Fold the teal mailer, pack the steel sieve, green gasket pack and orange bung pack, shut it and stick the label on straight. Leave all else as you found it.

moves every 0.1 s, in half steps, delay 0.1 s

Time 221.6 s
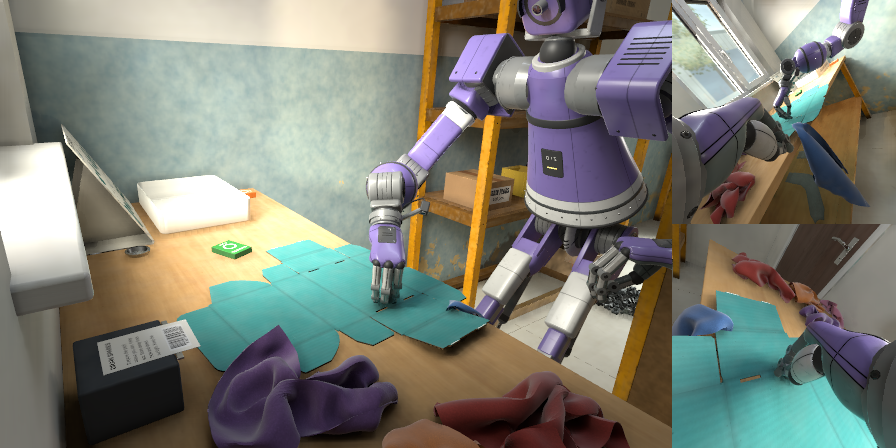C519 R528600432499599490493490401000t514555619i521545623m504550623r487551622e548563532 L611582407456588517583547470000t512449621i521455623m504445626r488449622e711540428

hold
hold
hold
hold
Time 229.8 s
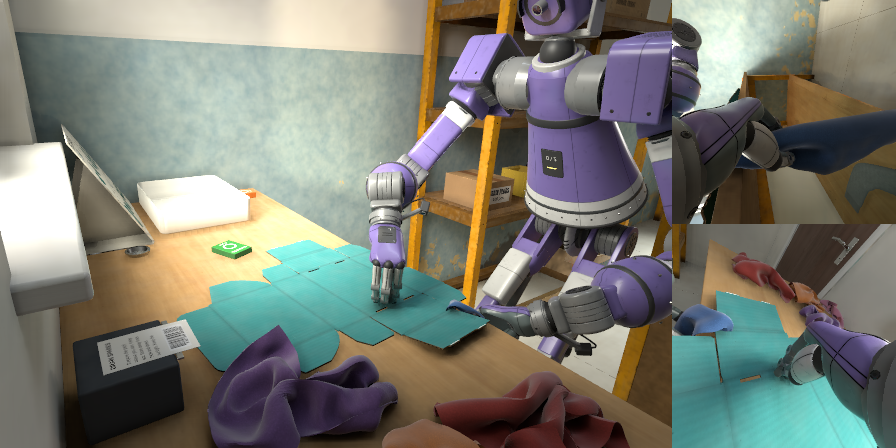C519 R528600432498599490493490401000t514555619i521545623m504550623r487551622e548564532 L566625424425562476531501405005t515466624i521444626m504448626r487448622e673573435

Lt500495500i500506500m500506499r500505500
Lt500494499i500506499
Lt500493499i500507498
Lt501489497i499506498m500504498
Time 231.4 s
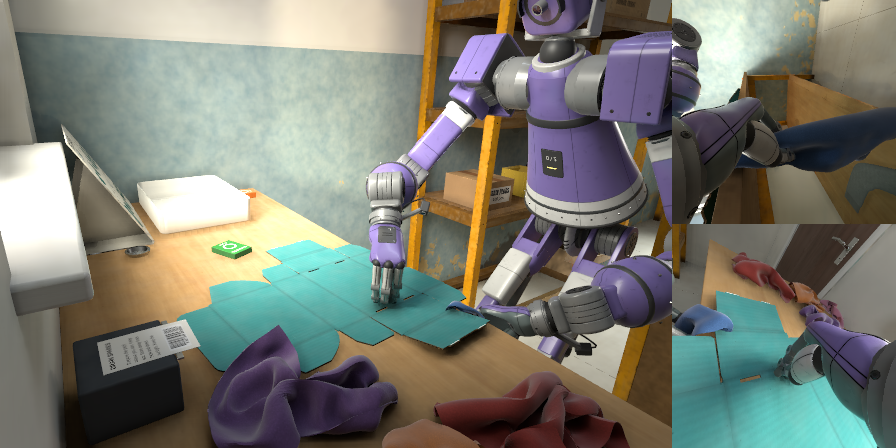C519 R528600432498599490493490401000t514555619i521545623m504550623r487551622e548564531 L566625424425562476531501405000t516465625i522450626m509449627r487453622e673573435

R500524512 L525476516
R500508510508498499500 L547452531
R499500506506496497500 L545446532
R501494496502494498500 L528454524502502498500
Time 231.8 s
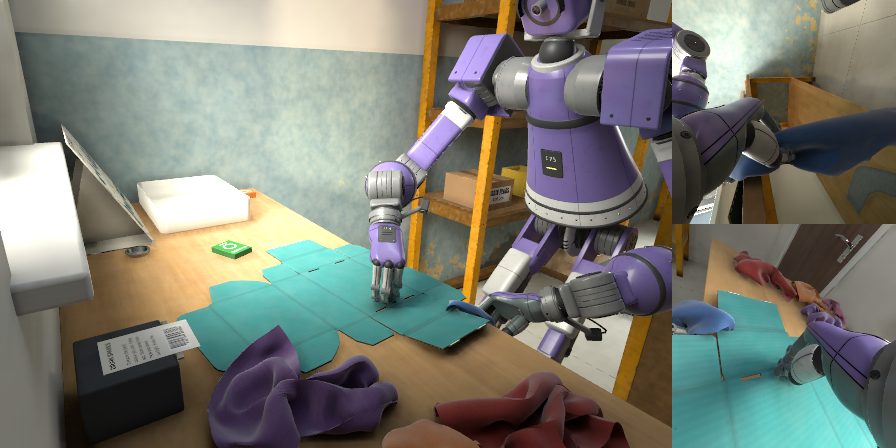C519 R528600433499600493495493400000t514555619i521545623m504551625r487551622e547563531 L573617429425562475532500405000t516465625i522450626m509449627r487453622e683569436

R505492467498492498500 L517462518503504495500
R512492435496492501500 L514466514505504493500
R516494421496492501500 L514468512507506491500
R516496421496492501500 L510468511508508489500
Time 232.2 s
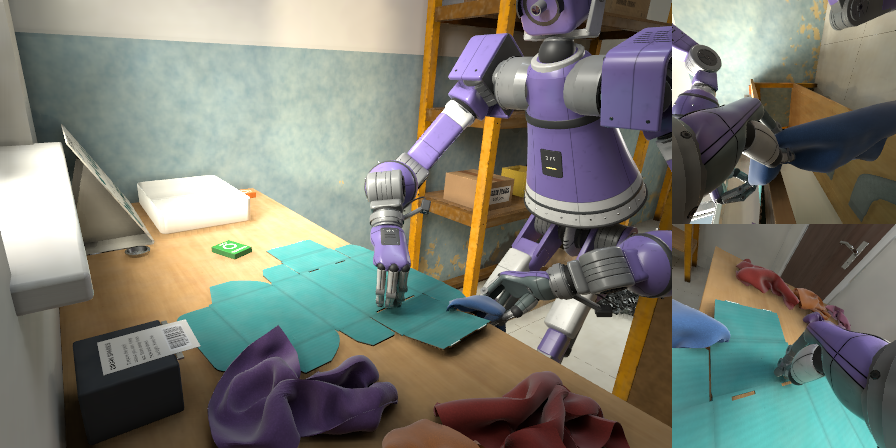C519 R530598422500600491500491400000t514555619i521545623m504550625r487551622e547561521 L577609433428566480529502404000t516464625i522450626m509449627r487453622e687566434

R512500444 L505470509510510486500e490496477
R506504471 L503474510514510486500
R502510486 L499478508516512483500
R501516492 L497484509517514479500
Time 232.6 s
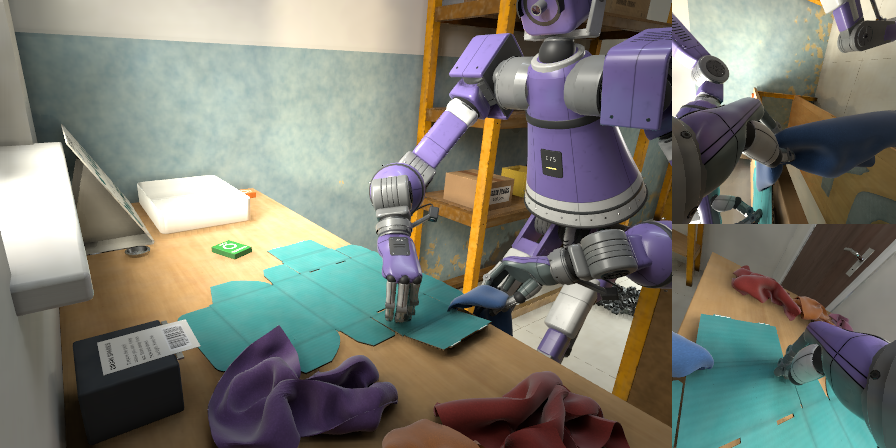C519 R532599413501599490502490401000t514555619i521545623m504550625r487551622e548559513 L578604435434575492522508403000t516464625i522450626m509449627r487453622e684565428

R501520494 L495488505519516477500
R502524498 L493492505517516477500
L494496503512510486500
R500522502
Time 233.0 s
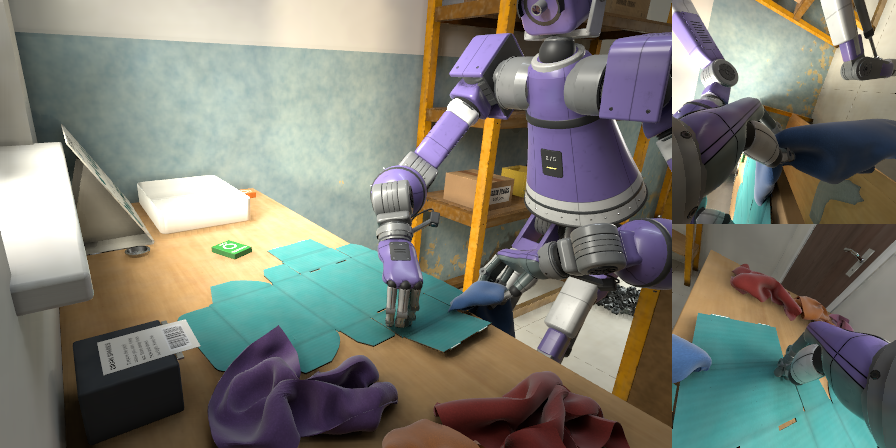C519 R532600412500599489502489401000t514555619i521545623m504549623r487551622e549559512 L577602437446584507514517402000t516464625i522450626m509449627r487453622e675565421

hold
hold
hold
hold
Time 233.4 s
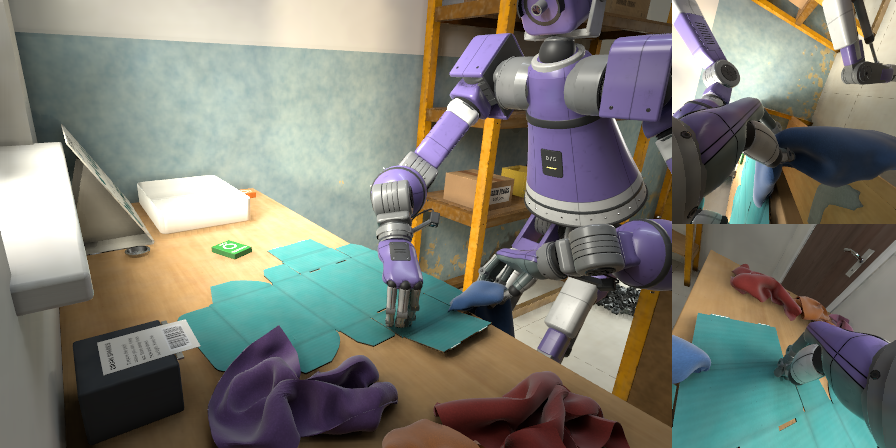C519 R532600412500599489502489401000t514555619i521545623m504549623r487551622e549559512 L577602437446584507514518403000t516464625i522450626m509449627r487453622e675565421

L500500498
hold
hold
hold
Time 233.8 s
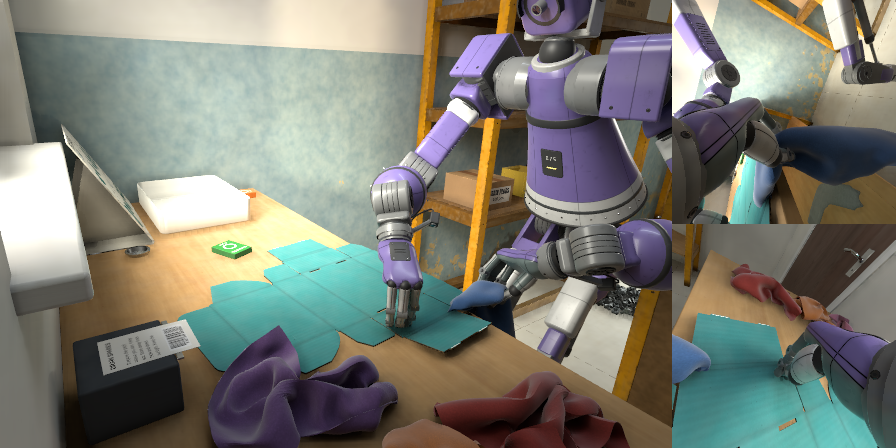C519 R532600412500599489502489401000t514555619i521545623m504549623r487551622e549559512 L578602437446584507514518403000t516464625i522450626m509449627r487453622e675565421

hold
R500524502
R500530502
R500534502
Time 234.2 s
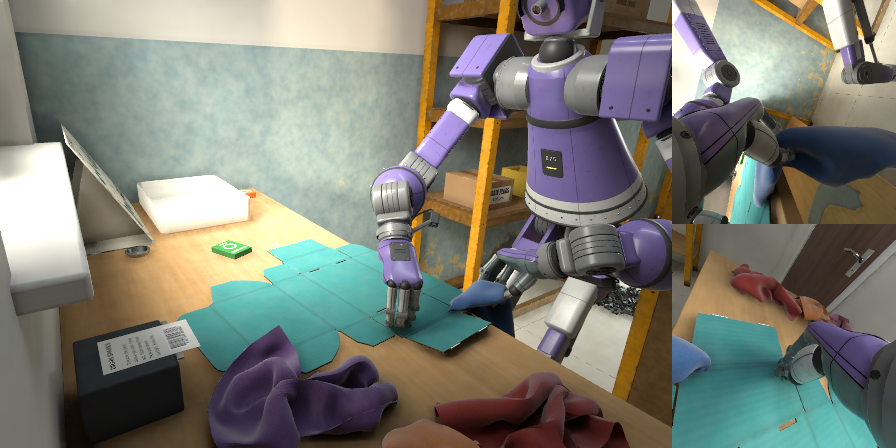C519 R532600412500599488502488401000t514555619i521544623m504548623r487551622e549559512 L578602437446584507514517403000t516464625i522450626m509449627r487453622e675565421

R500538502
R501540504
R501542504
Rm501494498
hold
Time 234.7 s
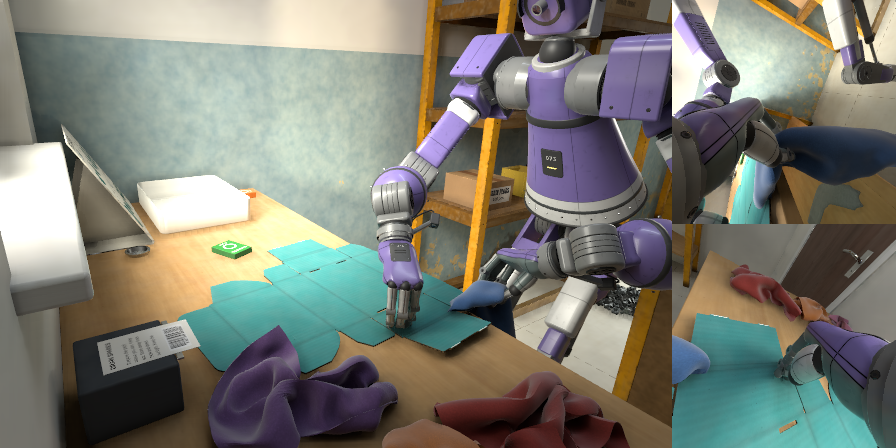C519 R532600411500599488502488401000t514554619i521543622m504548623r487551622e549559511 L578602437446584507514517403000t516464625i522450626m509449627r487453622e675565421

hold
R501544506
hold
L502500500
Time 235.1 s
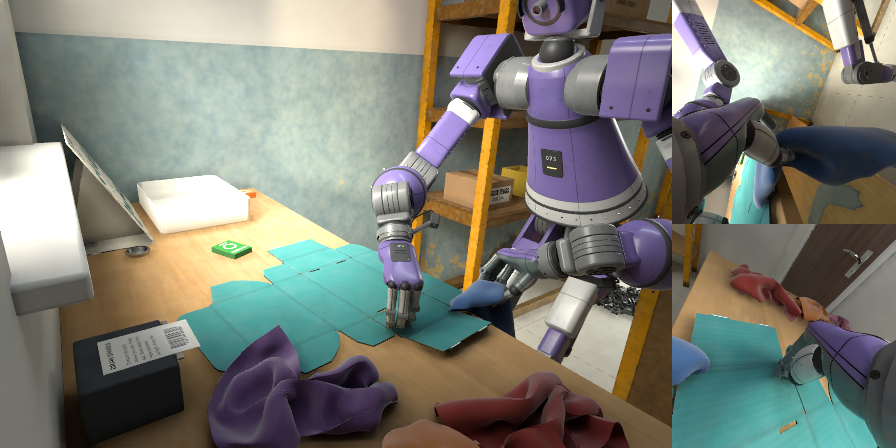C519 R532600411500599488502488401000t514554619i521543622m504548623r487551622e549559511 L578602437446584507514517403000t516464625i522450626m509449627r487453622e675565421

L505500503
L505500505
L505498505
L505498505
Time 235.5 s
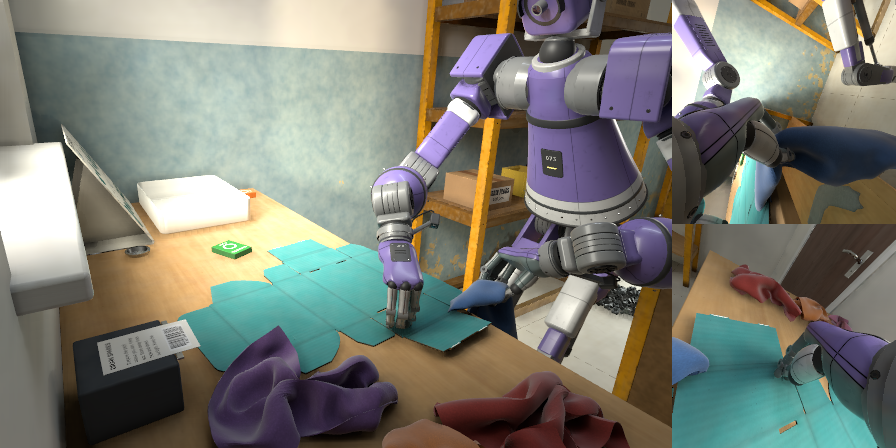C519 R532600411500599488502488401000t514554619i521543622m504548623r487551622e549559511 L579601439446584507514517403000t516464625i522450626m509449627r487453622e677565421

L505500505
L505500505
L505498505
L505498505
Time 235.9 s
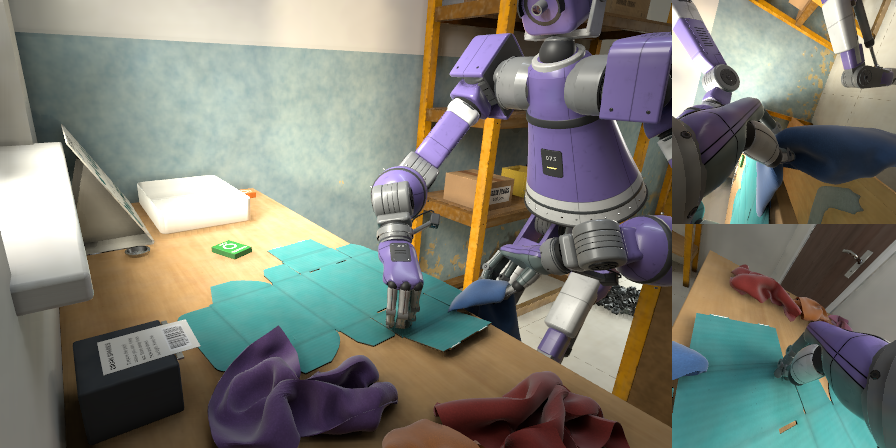C519 R532600411500599488502488401000t514554619i521543622m504548623r487551622e549559512 L580601441446584507514517403000t516464625i522450626m509449627r487453622e679565422

L507498505
L507500505
L505500505
L505498507
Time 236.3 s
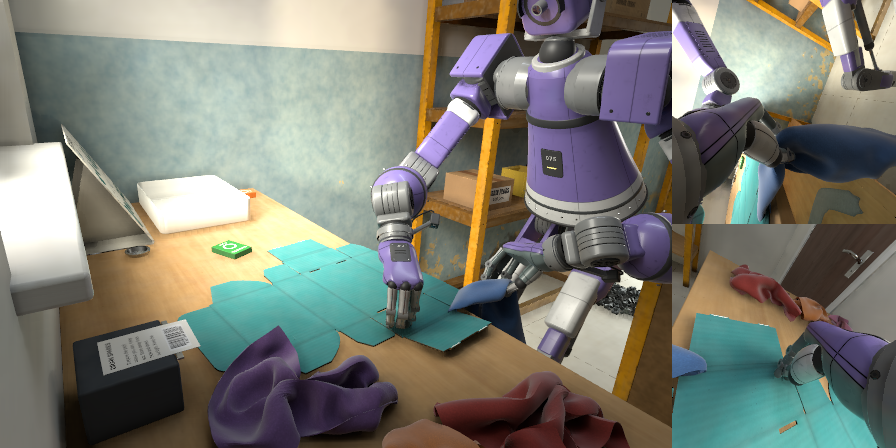C519 R532600411500599488502488401000t514554619i521543622m504548623r487551622e549559512 L582600442446584507514517403000t516464625i522450626m509449627r487453622e680564422

L505498507
L505498505
L505498505
L507500505
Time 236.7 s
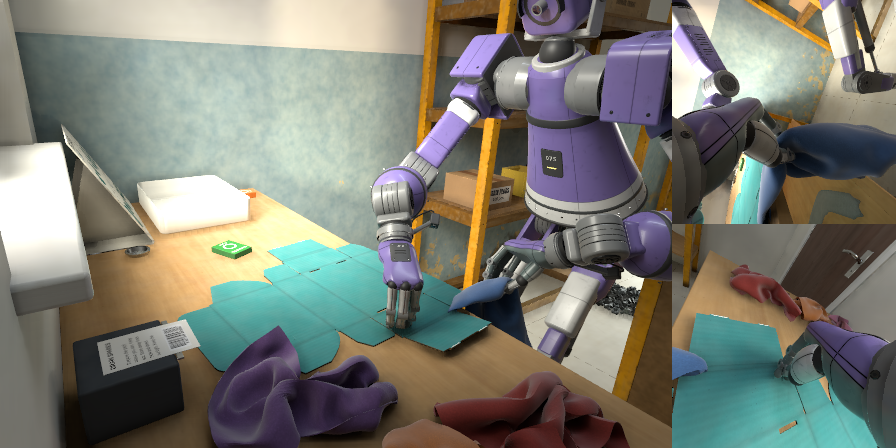C519 R532600411500599488502488401000t514554619i521543622m504548623r487551622e549559512 L584600444446584507514517403000t516465625i522450626m509449627r487453622e682564423

L507500507
L507498507
L507498507
L509498507
